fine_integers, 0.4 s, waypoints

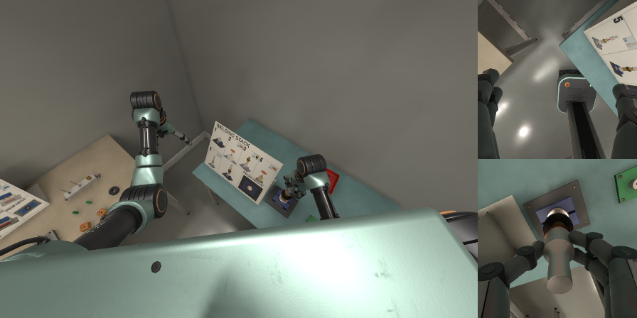R 339 -277 196, 0 0 -100, -91 -42 0, 25, tips 0 -22 145, 12 20 146, -12 21 146. L 573 239 311, 0 0 -100, 0 -100 0, 126, tips 0 75 145, 12 -74 147, -12 -74 147. Base. Camera 121 -8 901, 50 -6 -86, -12 -99 0
33911,-27660,19636,26469,-16910,15,2535,0,-2151,14495,1152,2042,14595,-1152,2147,14628,57316,23947,31098,-31415,2,37,12610,0,7514,14544,1151,-7408,14653,-1152,-7408,14653,0,0,0

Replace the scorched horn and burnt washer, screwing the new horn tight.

33815,-27667,19653,25501,-18329,-1,1037,0,-973,14101,1151,1222,14352,-1152,1140,14339,57288,23966,31113,-31413,2,12,12610,0,7516,14543,1151,-7410,14652,-1152,-7410,14652,1,10,2
